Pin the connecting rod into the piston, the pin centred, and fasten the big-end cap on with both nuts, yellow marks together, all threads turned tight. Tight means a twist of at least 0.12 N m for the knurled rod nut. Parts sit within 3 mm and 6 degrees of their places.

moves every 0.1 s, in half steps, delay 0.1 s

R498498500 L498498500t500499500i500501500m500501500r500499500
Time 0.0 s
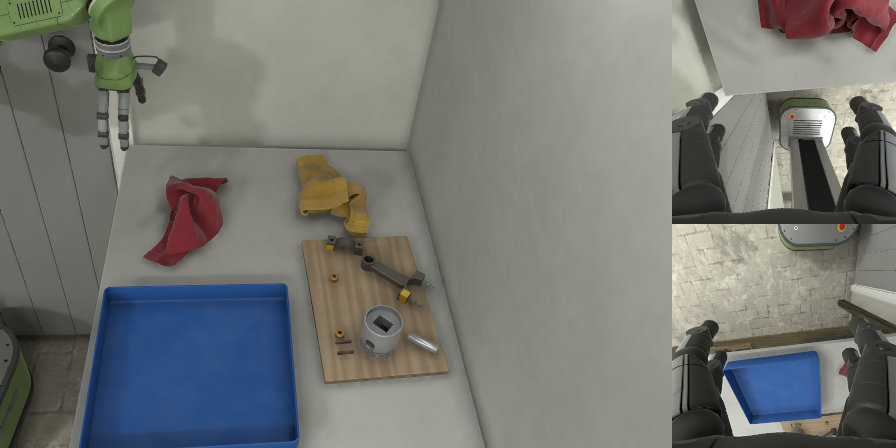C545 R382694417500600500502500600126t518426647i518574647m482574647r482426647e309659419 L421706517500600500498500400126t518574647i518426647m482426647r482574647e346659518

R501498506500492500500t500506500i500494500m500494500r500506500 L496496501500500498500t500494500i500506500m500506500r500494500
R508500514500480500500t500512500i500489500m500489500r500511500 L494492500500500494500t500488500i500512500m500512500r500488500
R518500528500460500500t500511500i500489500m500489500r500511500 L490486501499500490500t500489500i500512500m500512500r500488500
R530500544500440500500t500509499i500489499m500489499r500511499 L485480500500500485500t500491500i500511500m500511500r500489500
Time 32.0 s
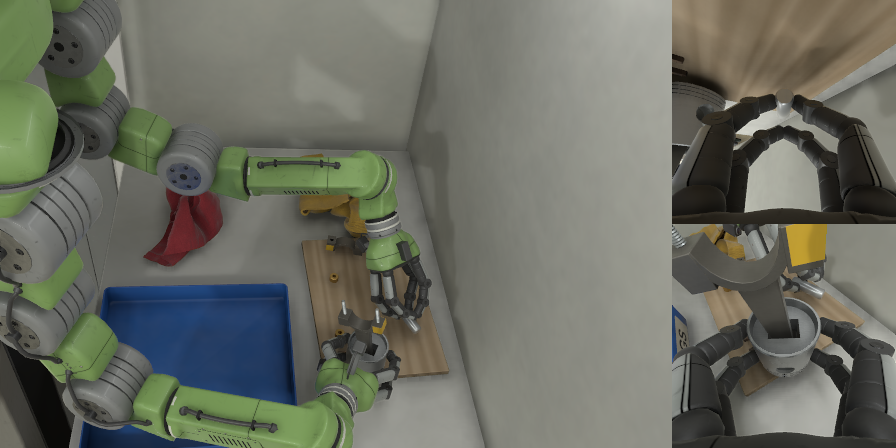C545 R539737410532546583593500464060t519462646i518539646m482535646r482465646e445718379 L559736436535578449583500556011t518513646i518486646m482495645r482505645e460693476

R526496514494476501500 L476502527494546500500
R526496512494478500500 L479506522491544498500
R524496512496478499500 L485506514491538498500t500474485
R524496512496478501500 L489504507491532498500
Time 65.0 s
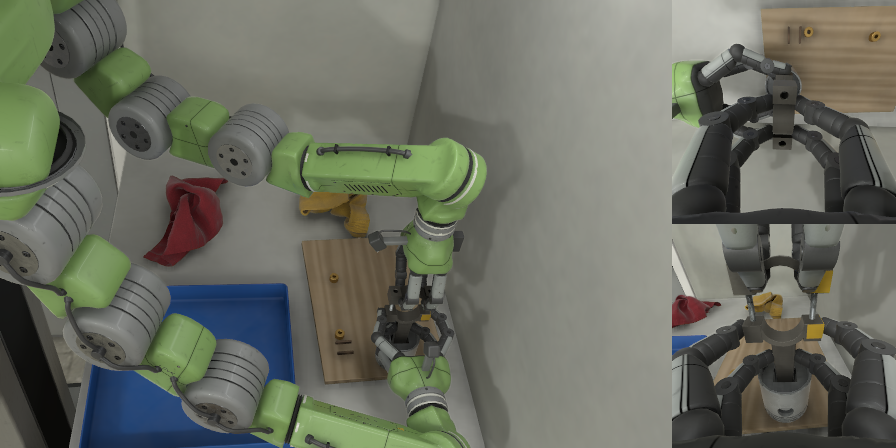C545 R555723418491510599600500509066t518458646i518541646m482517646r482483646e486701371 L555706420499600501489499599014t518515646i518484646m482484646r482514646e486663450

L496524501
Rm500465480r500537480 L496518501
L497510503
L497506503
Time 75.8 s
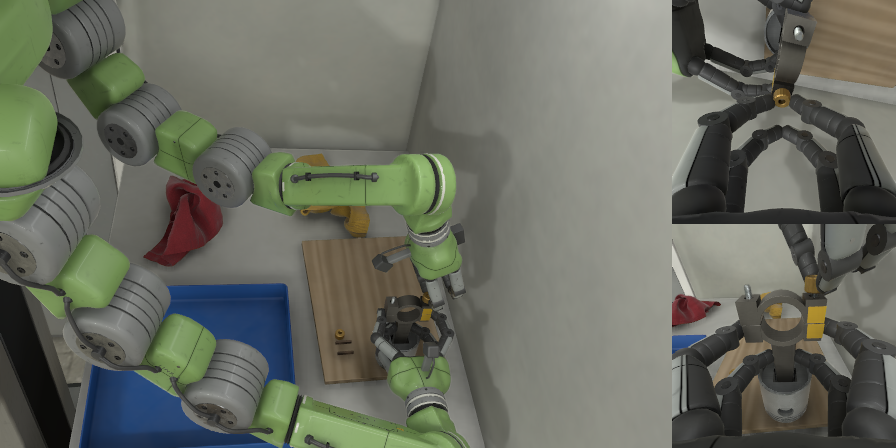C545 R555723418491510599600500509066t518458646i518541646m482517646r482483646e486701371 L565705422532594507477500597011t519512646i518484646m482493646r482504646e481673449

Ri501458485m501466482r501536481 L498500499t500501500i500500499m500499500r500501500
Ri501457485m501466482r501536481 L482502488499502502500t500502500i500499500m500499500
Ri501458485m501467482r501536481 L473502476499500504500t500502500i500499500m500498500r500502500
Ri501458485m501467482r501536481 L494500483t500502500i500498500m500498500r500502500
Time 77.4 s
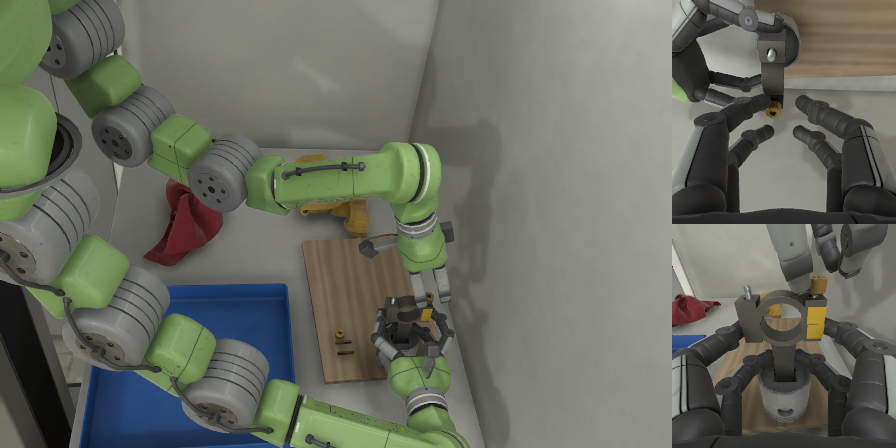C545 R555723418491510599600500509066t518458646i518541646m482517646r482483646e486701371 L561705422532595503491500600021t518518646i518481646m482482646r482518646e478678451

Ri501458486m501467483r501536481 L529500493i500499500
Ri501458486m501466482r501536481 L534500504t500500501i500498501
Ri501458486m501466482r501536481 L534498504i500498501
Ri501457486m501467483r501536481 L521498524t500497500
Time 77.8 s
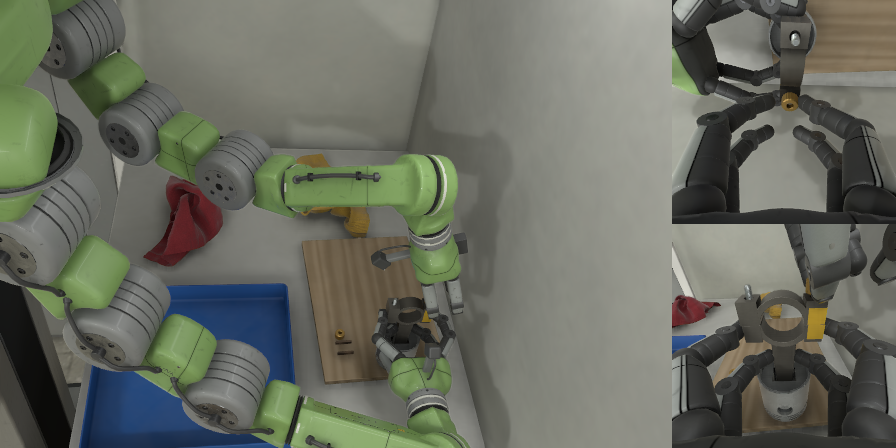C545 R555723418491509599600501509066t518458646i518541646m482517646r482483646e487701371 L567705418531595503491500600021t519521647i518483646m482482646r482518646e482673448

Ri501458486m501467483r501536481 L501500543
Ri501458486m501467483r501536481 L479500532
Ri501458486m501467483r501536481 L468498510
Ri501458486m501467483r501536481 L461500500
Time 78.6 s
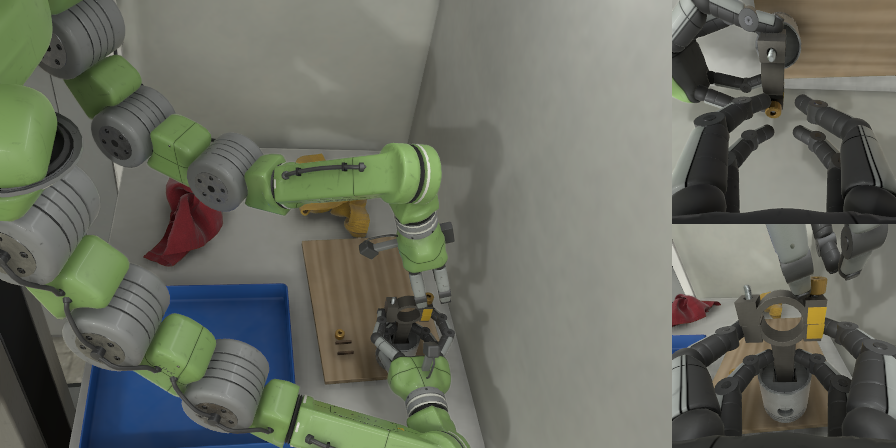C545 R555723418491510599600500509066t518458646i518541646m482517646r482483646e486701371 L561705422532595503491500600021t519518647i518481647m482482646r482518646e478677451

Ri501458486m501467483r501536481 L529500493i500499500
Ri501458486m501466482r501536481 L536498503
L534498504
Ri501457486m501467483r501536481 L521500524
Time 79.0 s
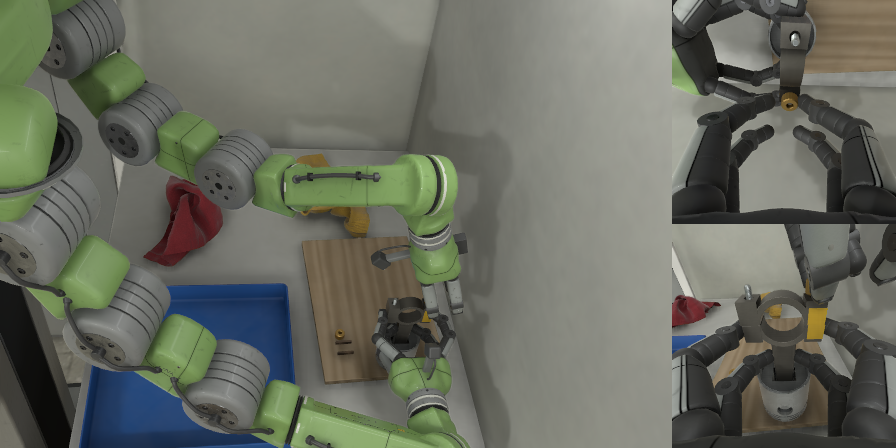C545 R555723418491509599600501509066t518458646i518541645m482516646r482483646e487701371 L567705418531595503491500600021t519521647i518483646m482482646r482518646e482672448

Ri501458486m501467483r501536481 L501500543
L479500532
Ri501458486m501467483r501536481 L468498510
Re502496500 L461500500e480528501
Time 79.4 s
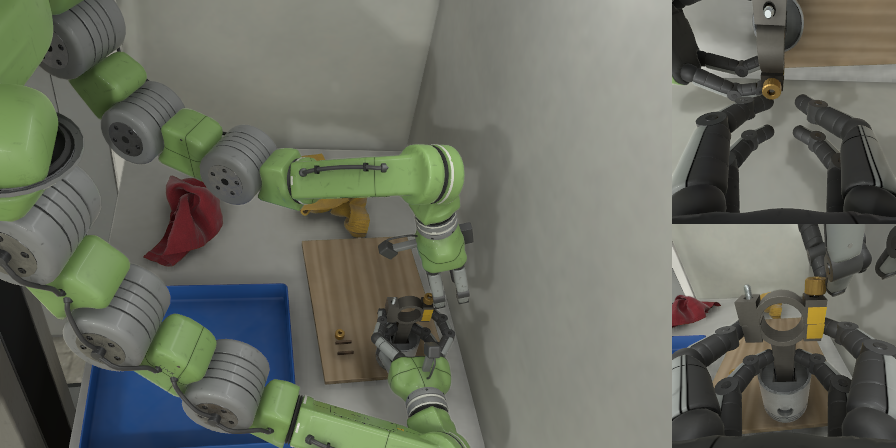C545 R555723418491509599600500509066t518458646i518540646m482516646r482483646e486701371 L568705424532595503491500600021t519518647i518480647m482482646r482518646e482674451

L463502499i500506499
L479504481i500509498
L496502462i500509498
L515500471i500504499
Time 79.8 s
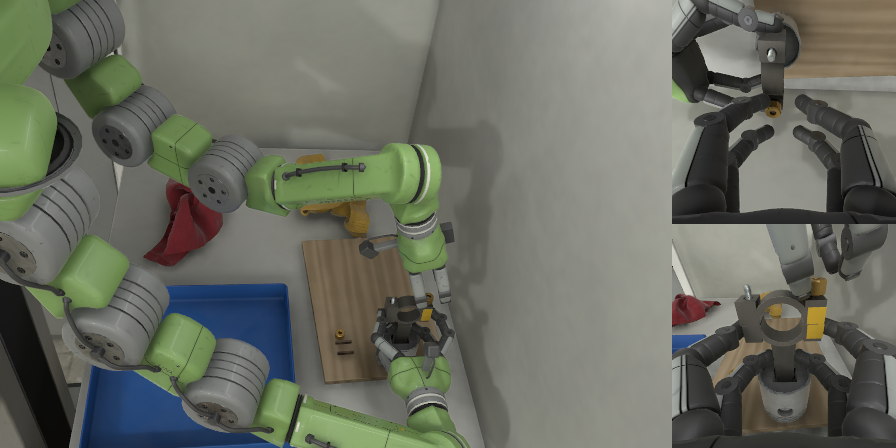C545 R555723418491510599600500509066t518458646i518541646m482516646r482483646e487700371 L561705422532595503491500600021t519518647i518481647m482482646r482518646e478678451

L529498493i500499500
L536498503
L534498504
L519498524t499497499
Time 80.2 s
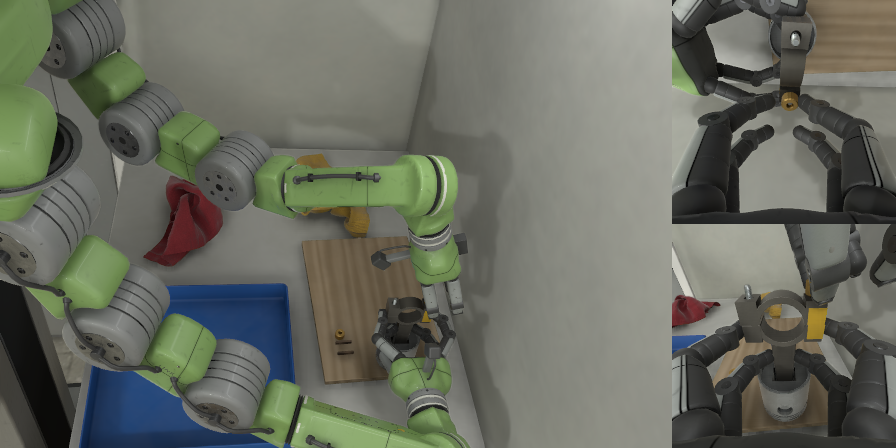C545 R555723418491509599600501509066t518458646i518541645m482516646r482483646e487700371 L567705418531595503491500600021t519520647i518483646m482482646r482518646e482673448

L501500543
L481500532
L468498510
L461500500
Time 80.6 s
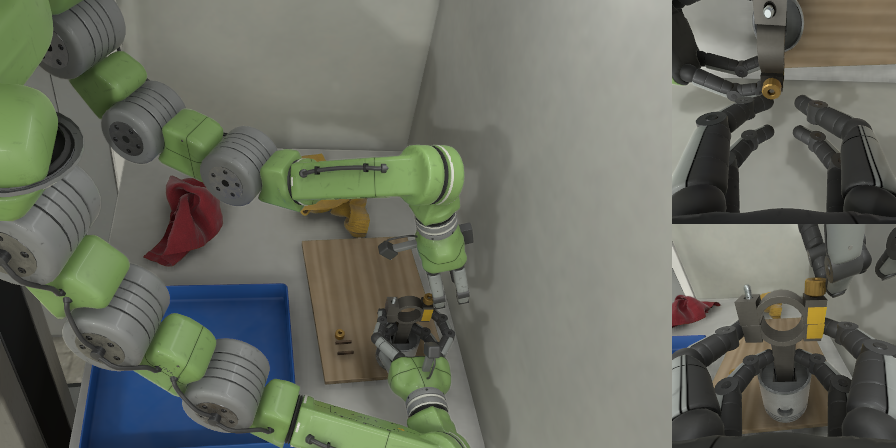C545 R555723418491510599600500509066t518458646i518540646m482516646r482483646e486701371 L568705424531595503491500600021t518518647i518481647m482482646r482518646e482674451

L461502500i500505499
L477502481i500509498
L498500461i500509498
L517500471i500504499
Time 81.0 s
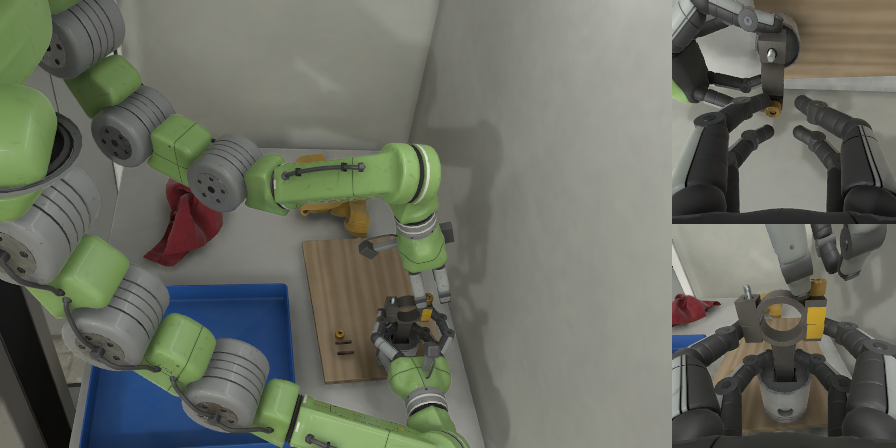C545 R555723418491510599600500509066t518458646i518540645m482516646r482483646e487700371 L561705420532595503491500600020t518518647i518481647m482482646r482518646e479676449

L529498493t500501500i500499500
L535500501
L534498504
L519498524t500497499
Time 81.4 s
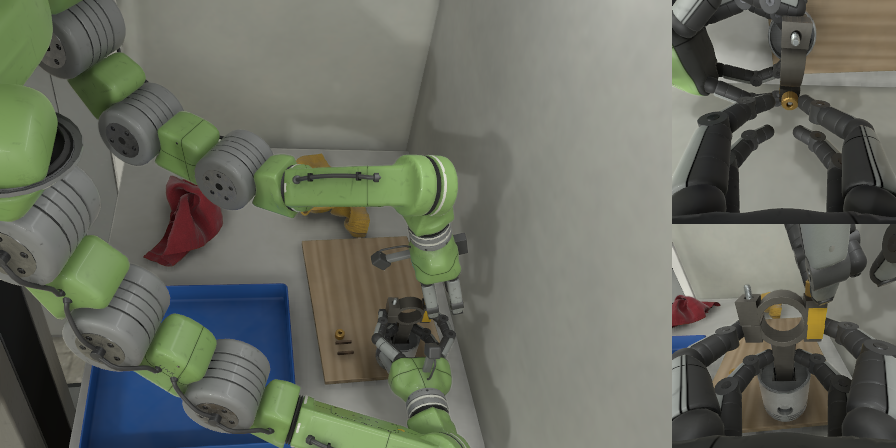C545 R555723418491509599600501509066t518458646i518541645m482516646r482483646e487700371 L567706418531595503491500600022t518521647i518483646m482482646r482518646e482672448

L501498543
L479500532
L468500510
L461502502
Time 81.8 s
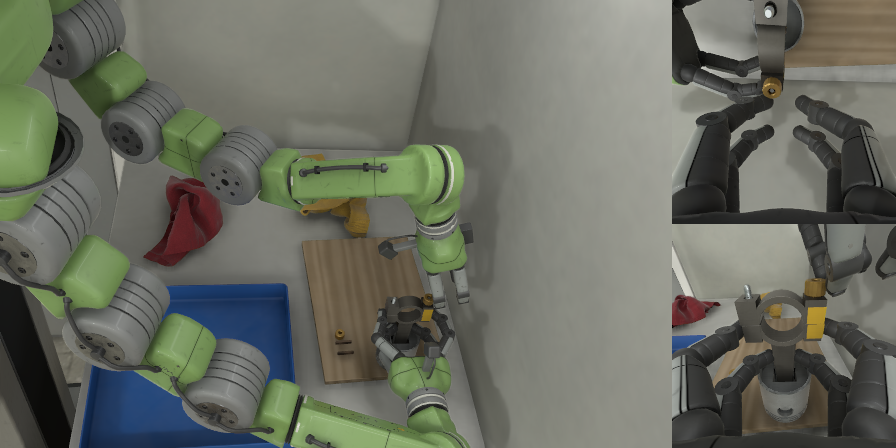C545 R555723418491510599600500509066t518458646i518540645m482516646r482483646e486701371 L568705424532595503491500600022t518518646i518480647m482482646r482518646e482674451

L463502499i500506498
L479502481i500509498
L496502462i500509498
L515500471i500503500
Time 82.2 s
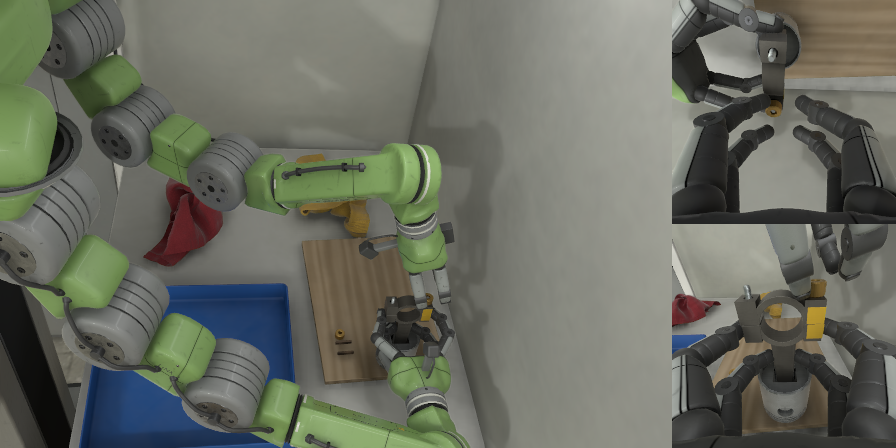C545 R555723418491510599600500509066t518458646i518541645m482516646r482483646e486700371 L561705420532595503491500600020t518518646i518482646m482482646r482518646e478676449

L529498493i500500501
L535498501
Ri501458486m501467482r501536480 L533498502i500498500
L519498512t500497500
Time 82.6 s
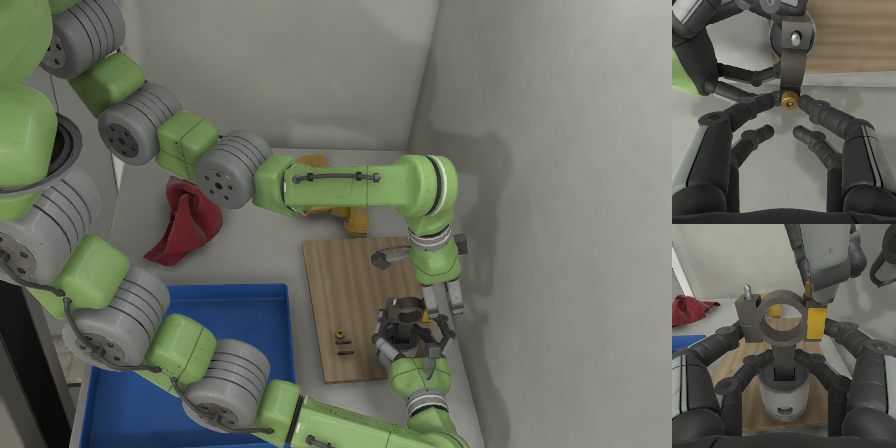C545 R555723418491509599600501509066t518458646i518541645m482516646r482483646e487700371 L567706418531595503491500600022t519521647i518483647m482482646r482518646e482672448

L504498524t500497500
L497500519t500499500
L496500509
Lt500501500
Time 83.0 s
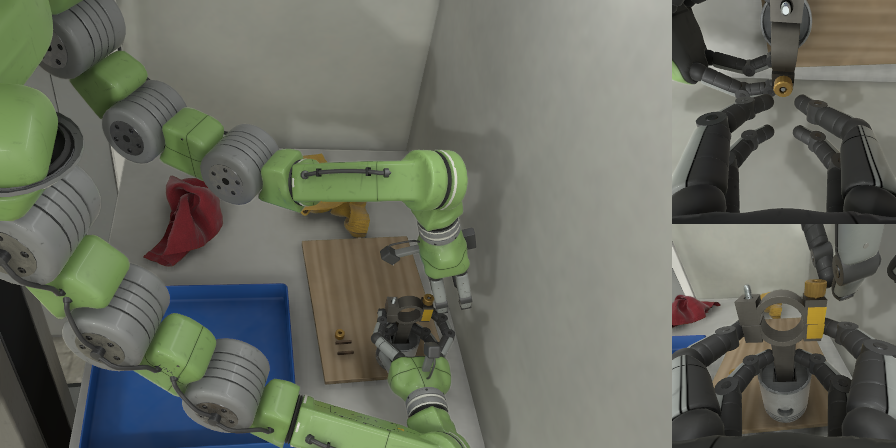C545 R555723418491509599600500509066t518458646i518541645m482517646r482483646e486701371 L569705421531595503491500600019t518517647i518482646m482482646r482518646e483672450

hold
L499498502
L499498513
Re502498500 L495500522e502514510
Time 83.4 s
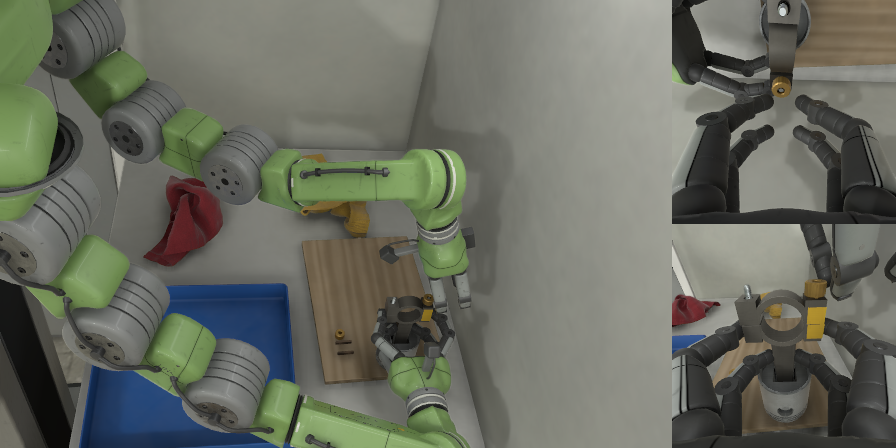C545 R555723418491509599600500509066t518458646i518541645m482517646r482483646e486701371 L569705421531595503491500600020t518518647i518482646m482482646r482518646e483672450

L483500515
L470498504
L461500500i500502500
Ri500459488m500465479r500538477 L461504500
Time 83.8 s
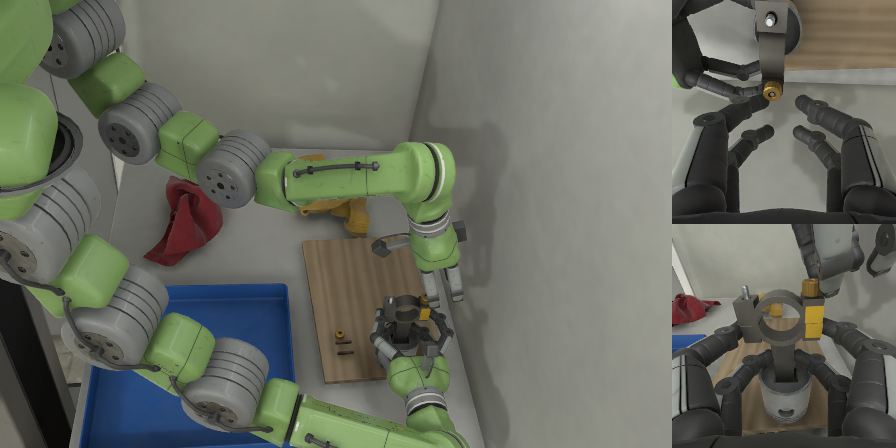C545 R554723418491510599600499509066t518457646i518540645m482516646r482483646e486701371 L565705423532595502491501600027t518518647i518475648m482482646r482518646e481676451

L479502481i500509498
L496500462i500510497
L515498471i500504499
L529500493i500500501
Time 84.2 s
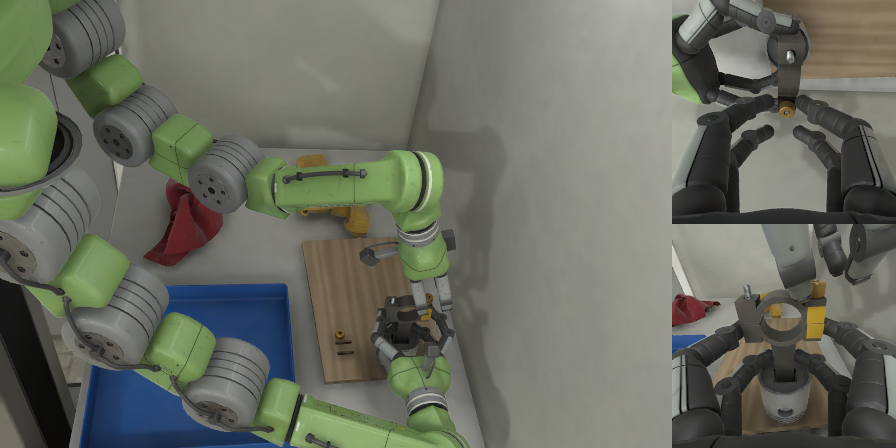C545 R555723418491509599600500509066t518458646i518541646m482516646r482483646e487700371 L563705418531595503491500600018t518518647i518484646m482482646r482518646e480675449

L535500501i500498501
L536498503
L521498524t499496499
Rt500528494i500456486m500464478r500537478 L501498543
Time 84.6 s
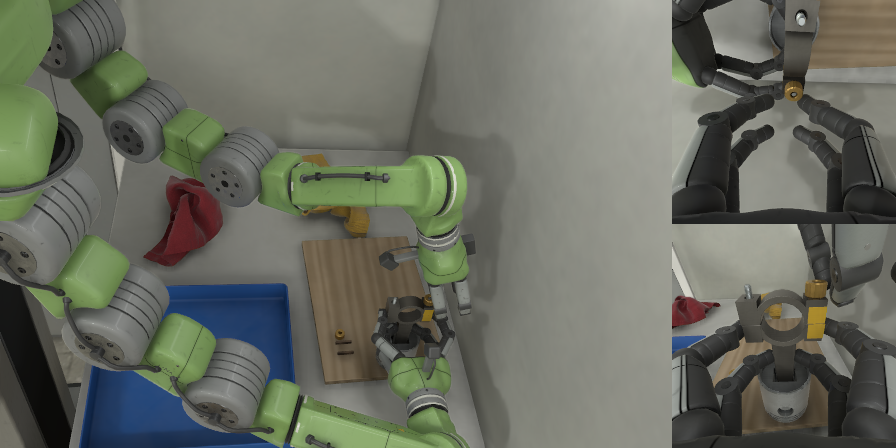C545 R555723418491509599600501509066t518459646i518541646m482517646r482483646e487700371 L569705418531595503491500600021t519520647i518482647m482482646r482518646e483671448

L479500532t500499500
L468498510
L461500502
Rt500531494i500460488m500465480r500539478 L460504498
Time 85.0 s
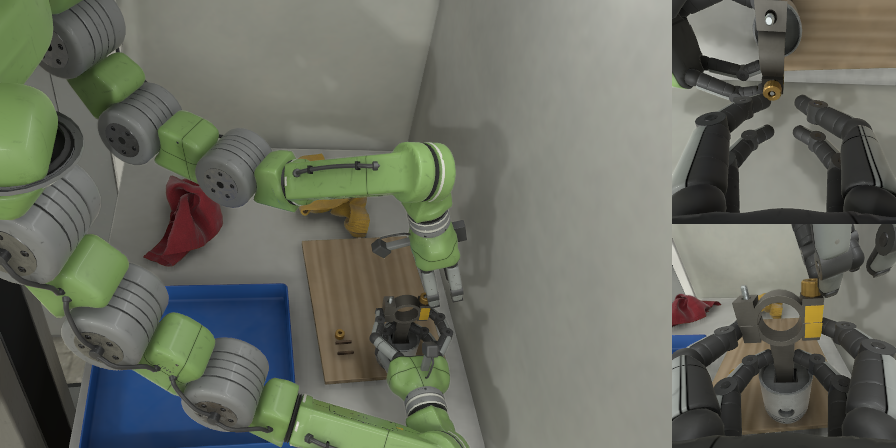C545 R554723418491509599600499510066t517454646i518537646m482515645r482481646e486701371 L565705424533595503490501600025t518518647i518477648m482482646r482518646e480676452

L473506476i500506498
L489508457i500508497
L506508466
L519506487
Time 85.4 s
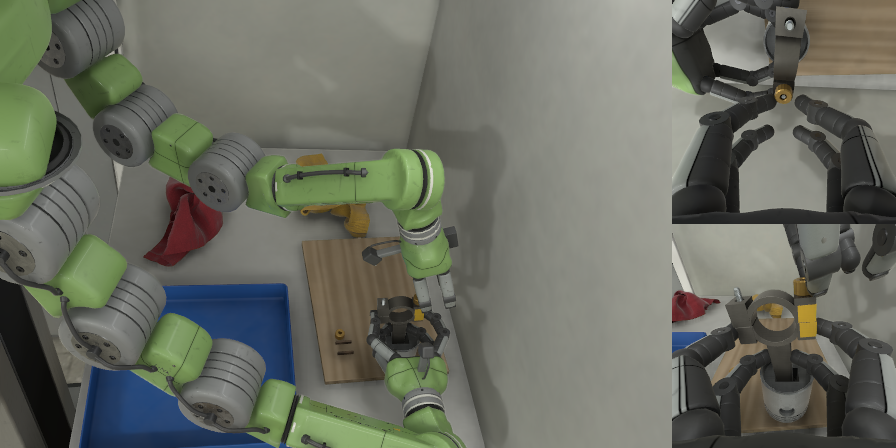C545 R554723418491509599600497509066t517454646i518536646m482514645r482480647e485701371 L563705419532595503490500600018t518519647i518484646m482482646r482518646e479676450

Ri500461487m500467480r500541477 L534498497i500498500
L533498500i500497501
Rm500466479 L518498512t500497499
L502498524500498500500t500499500
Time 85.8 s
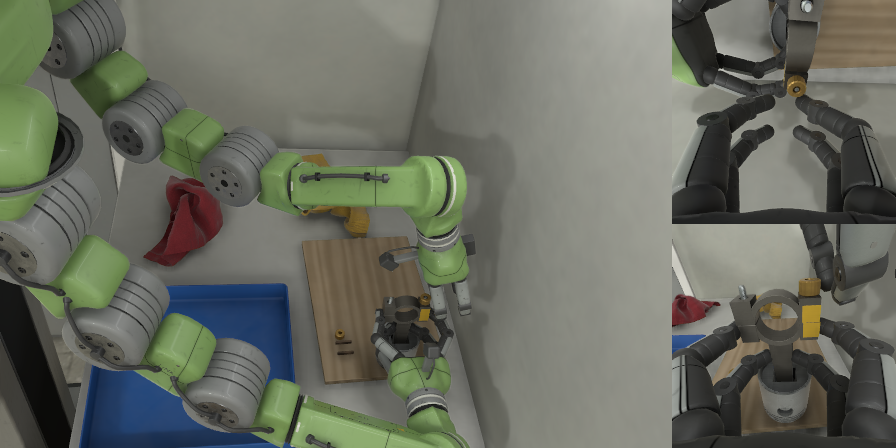C545 R555723418491509599600500509066t518455646i518537646m482514645r482481647e487700371 L569706418531595503491500600019t518518647i518483646m482482646r482518646e483671448

L489500521498482509500
L483498513496466517500
Re502498500 L483500506495456520500t500501500e521460495
L487502505494454518500
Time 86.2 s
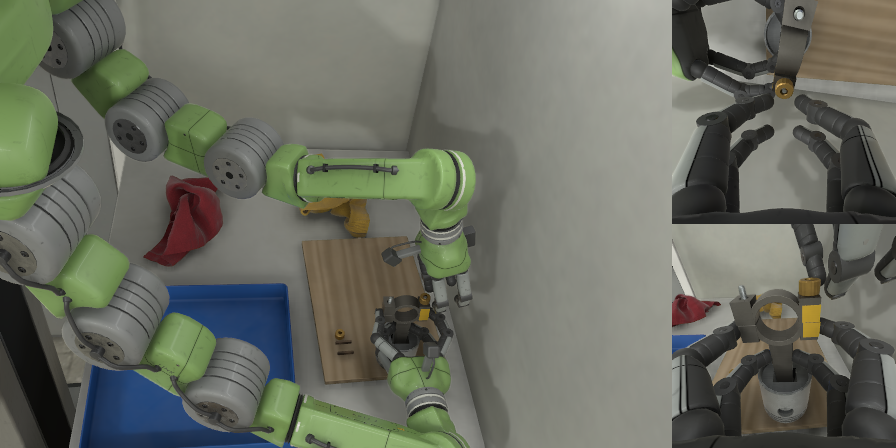C545 R555723418491509599600500509066t518455646i518537646m482514645r482481647e487700371 L567706422522597506474500597019t518518647i518482646m482482646r482518646e485668449

L491502506497470511500
hold
hold
L498498500500500500500
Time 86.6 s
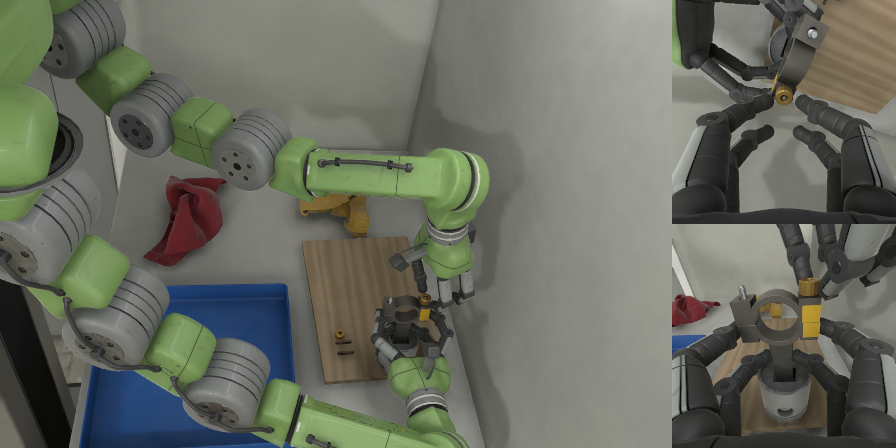C545 R555723418491509599600500509066t518455646i518537646m482514645r482481647e487700371 L565706422515599507457500590020t518519647i518482646m482482646r482518646e488663449

hold
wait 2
Ri501460487m501465478r501540478
L497500503
L497500505
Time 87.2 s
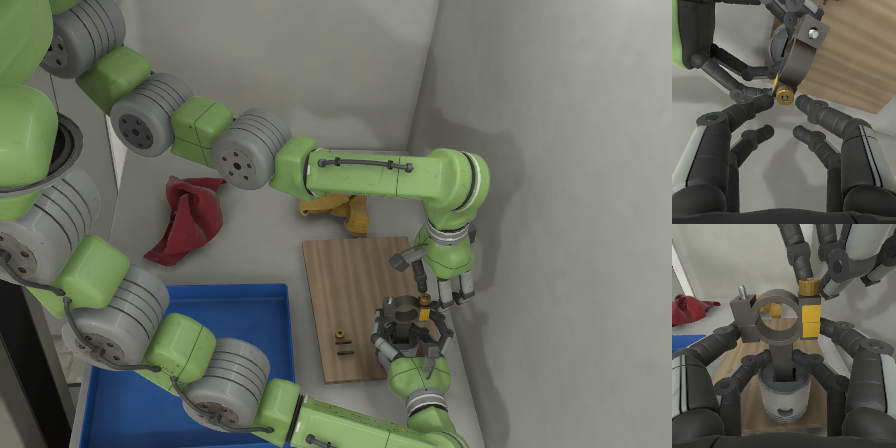C545 R555723418491509599600500509066t518455646i518537646m482514645r482481647e487700371 L565706422514599507457500590020t518519647i518482646m482482646r482518646e488663448

Ri501460486m501465478r501540477
Ri501460486m501465478r501540478
Ri501460486m501465478r501540478
Ri501460486m501465478r501540478
Ri502460486m501465478r501540478 L496498499
Ri502460486m501465478r501540478 L491496496498504500500
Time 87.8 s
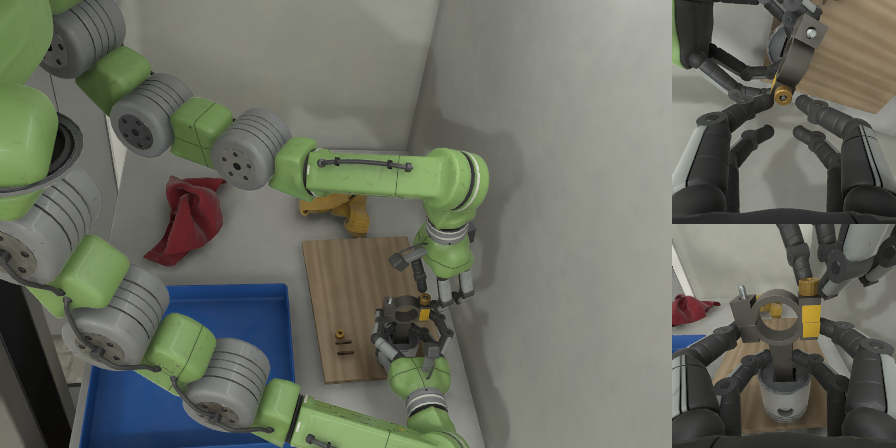C545 R555723418491509599600500509066t518455646i518537646m482514645r482481647e487700371 L565706422515599507457500590020t518519647i518482646m482482646r482518646e487663449

Ri502460486m501465478r502540478 L491496496
Ri502460486m502465478r502540478 L496498499500502500500
Ri502460486m502465478r502540478
Ri502460486m502465478r502540478
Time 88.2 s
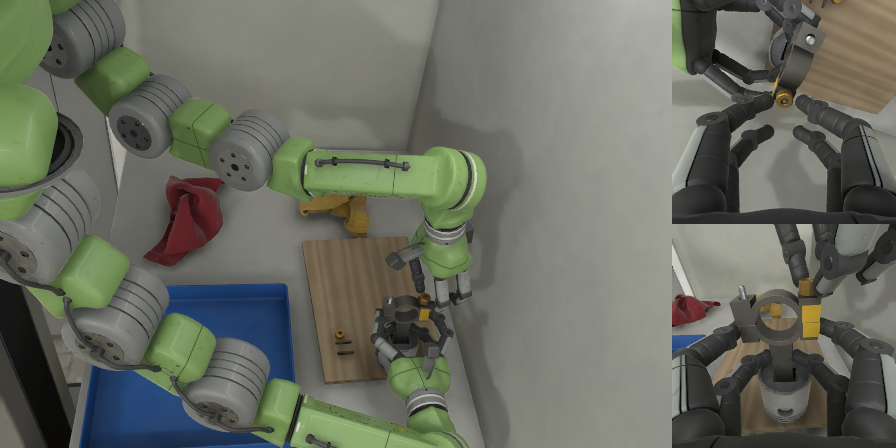C545 R555723418491509599600500509066t518455646i518537646m482514645r482481647e487700371 L564706422515599507459500591020t518519647i518482646m482482646r482518646e487663449

Ri502460486m502465478r502540478
Ri502460486m502465478r502540478 Lt500495500i500505500m500504500r500495500
Ri502460486m502465478r502540478 L497500503
Ri502460486m502465477r502540478 Lt500495500m500504500
Ri502460486m502465478r502540478 Lt500499500i500500499m500504500r500495500
Ri502460486m502465477r502540478 Li500500499m500504500r500495500
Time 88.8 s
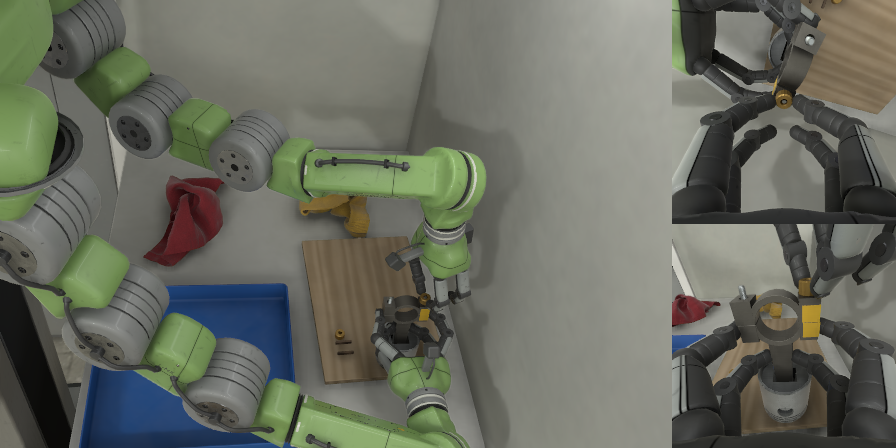C545 R555723418491509599600500509066t518455646i518537646m482514645r482481647e487700371 L564706422515599506459500591014t518515647i518484647m482485646r482514646e487663449

Ri502460486m502465477r502540478 Lm500504500
Ri502460486m502465477r502540478 Lm500504500r500495500
Ri502460486m502465477r502539478 Li500499500m500504500r500495500
Ri503460486m502465477r502539478 Lm500504500r500495500
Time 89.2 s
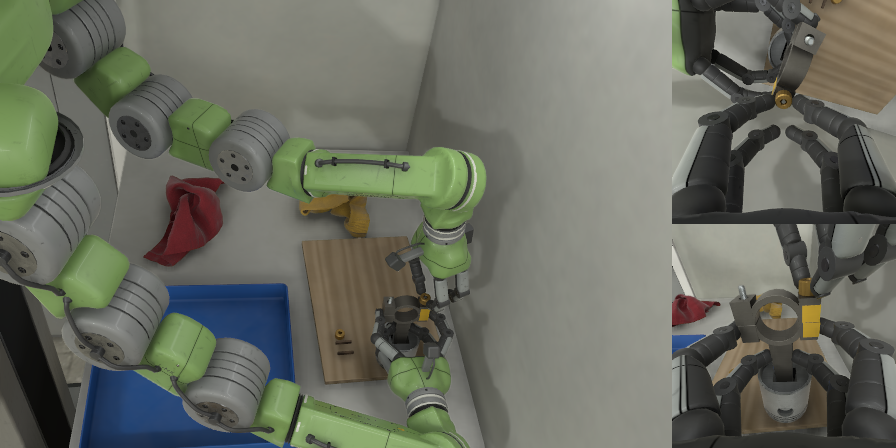C545 R555723418491509599600500509066t518455646i518537646m482514645r482481647e487700371 L564706422514599507459500591015t518515647i518483646m482490646r482508647e487663449

Ri503460486m502465477r502539478 Lm500505500
Ri503460486m502465477r502539478 Lt500498499i500501499m500501499r500498499
Ri503460486m502465477r503539478 Lt500486494i500518493m500516491r500483491
Ri503460486m502465477r503539478 Lt500476488i500532483m500531480r500469479
Ri503460486m503465477r503539478 L498498500500506500500t500470482i500541474m500539471r500461469
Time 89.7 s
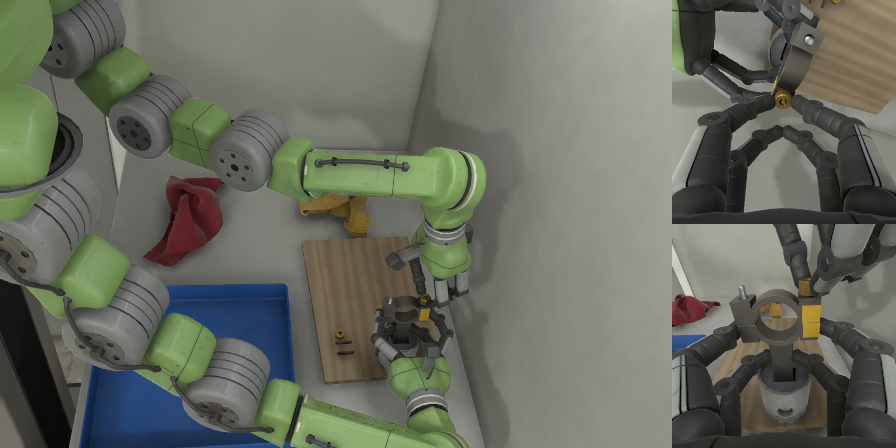C545 R555723418491509599600500509066t518455646i518537646m482514645r482481647e487700371 L564706422514599507459500591011t518512646i518485645m482494645r482504646e487663449

Ri503460486m503465477r503539478 L498498499500516500500i500539475m500538472r500462470
Ri503460486m503465478r503539479 L498498499500524500500i500539475
Ri503459486m503465478r503539479 L500498498500526500500
Ri503460486m503465478r503539479 L500498498500526500500
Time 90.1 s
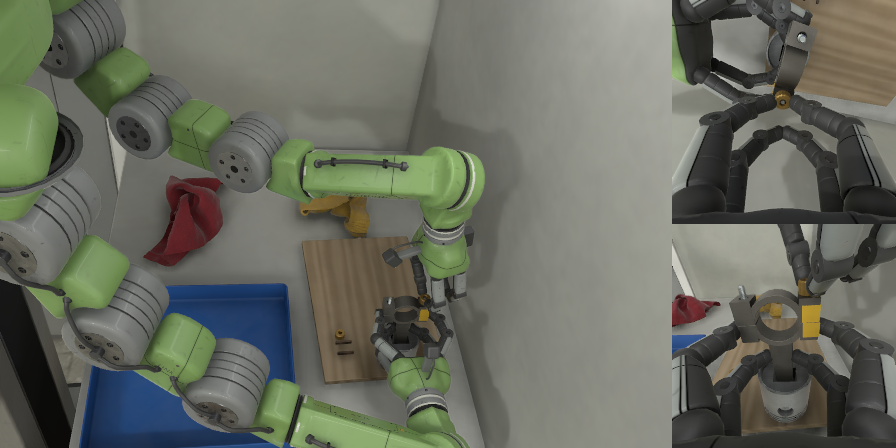C545 R555723418491509599600500509066t518455646i518537646m482514645r482481647e486700371 L564706421515599505471500596010t518511646i518485645m482495645r482504645e487664449

R496506501498500500500i503460486m503465477r503539479 L500498498498526500500
Ri503460486m503465478r503539479 L498498499498520500500
Ri503460486m503465477r503539479
Ri503460486m503465478r503539479
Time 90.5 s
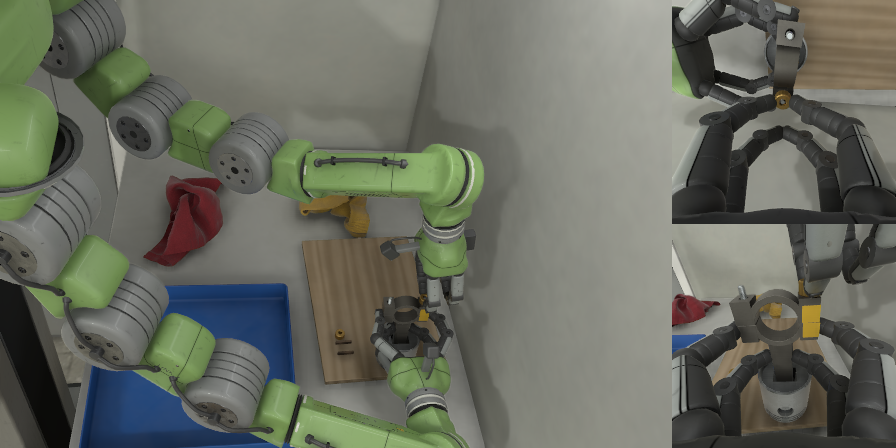C545 R555723418491509599600500509066t518455646i518537646m482514645r482481647e486700371 L564706421516599502487500599010t519511646i518485645m482495645r482504645e487665449

Ri503459486m503465478r503539479
Ri504459486m503465478r503539479
Ri504460486m503465477r503539479
Ri504460486m503465477r503539479
Ri504459486m503465477r503539479 L498496500
Ri504459485m503465477r504539479
Ri504460485m503465477r504539479
Ri504460486m503465477r504539479
Ri504461486m503465477r504539479
Ri504461486m504465477r504539479 L496496501500502500500
Ri504460486m504465477r504539479 L498496500500510500500
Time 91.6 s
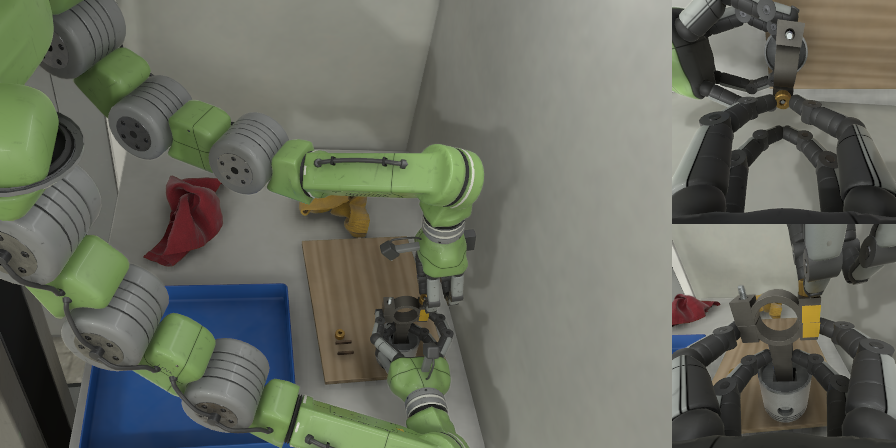C545 R555723418491509599600500509066t518454646i518537646m482514645r482481647e486700371 L564706420516599502488500599010t519511646i518485645m482495645r482504645e486666449

Ri504460486m504465477r504539479 L498496499500520500500
Ri504461486m504465477r504539479 L498496499500526500500
Ri504460486m504465477r504539479 L498496499500526500500
Ri504460486m504465477r504539479 L498496499498526500500
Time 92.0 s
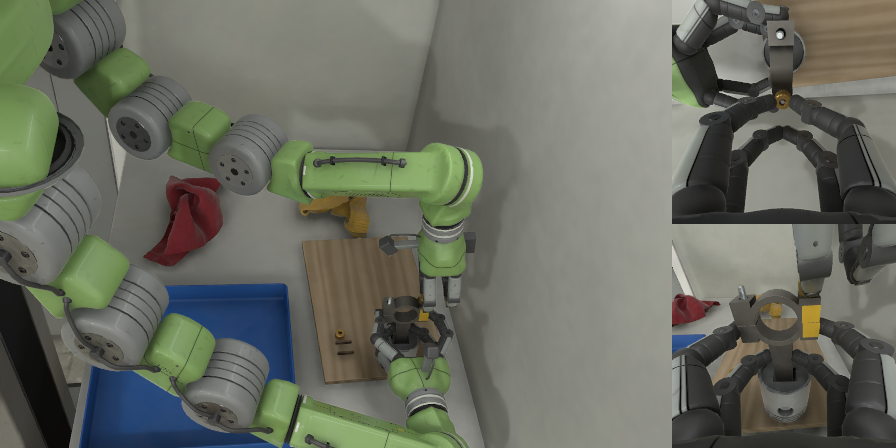C545 R555723418491509599600500509066t518454646i518537646m482514645r482481647e486700371 L564706420516599500502500600010t519511646i518485645m482495645r482504645e486666450

Ri504460486m504465477r504539479 L498496499498524500500
Ri504460486m504465477r504539479 L496498499500516500500
Ri505460486m504465477r504539479
Rt500533493i505460486m504465477r504539479
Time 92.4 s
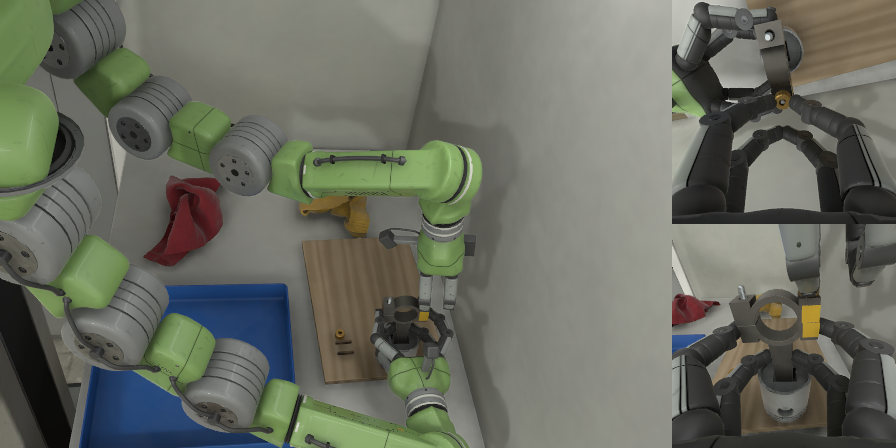C545 R555723418491509599600500509066t518454646i518537646m482514645r482480647e486700371 L564706419516599498516500599010t519511646i518485645m482495645r482504645e486667450

Ri505460486m504465477r504539480 L498496500
Ri505460486m504465477r504539480
Ri505460486m504465477r504539480
Ri505460486m504465477r505539480 L496496501500510500500
